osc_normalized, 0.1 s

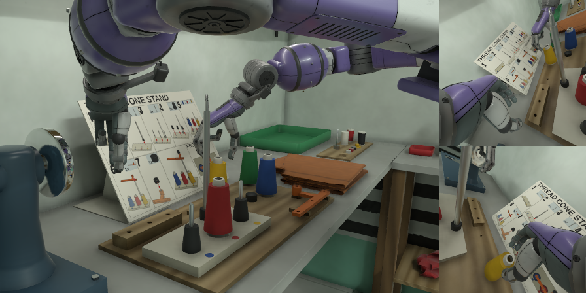R 593 -61 130, 0 0 -100, 77 64 0, 49, tips 15 14 125, 24 78 125, 6 78 125, -10 40 66. L 576 272 182, 0 0 -100, -76 64 0, 35, tips 15 -22 124, 24 -72 125, 6 -72 125, -10 -40 66. Base. Camera 41 734 360, 55 -81 -21, -82 -57 1

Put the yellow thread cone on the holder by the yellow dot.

[-0.001, 0.000, -0.047, 0.000, 0.000, 0.000, -0.02, 0.000, 0.000, 0.000, 0.000, 0.000, 0.000, 0.000, 0.000, 0.000, 0.000, 0.000, 0.000, 0.000, 0.000, 0.000, 0.000, 0.000, 0.000, 0.26, 0.000, 0.000, 0.000, 0.000, 0.000, 0.000, 0.000, 0.000, 0.000, 0.000, 0.000, 0.000, 0.000, 0.000, 0.000]
